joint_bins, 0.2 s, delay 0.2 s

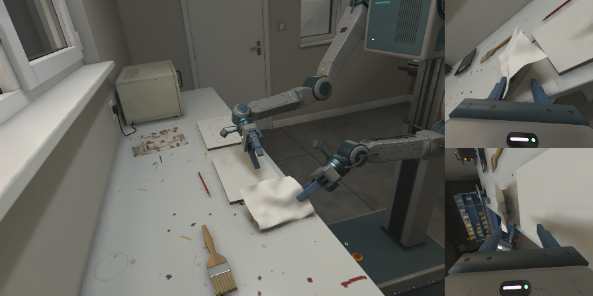R joints 39 -13 49 50 -82 3, 692 90 79, 0 87 -50, 0 -50 -87, 76. L joints -1 2 98 -9 -35 -27, 632 277 33, 88 11 -45, -20 -79 -58, 52. Torso joints 915. Camera 949 892 565, -15 -88 -45, -97 22 -11

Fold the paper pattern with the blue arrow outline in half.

128 128 128 128 128 128 176 129 130 127 133 127 134 121 128
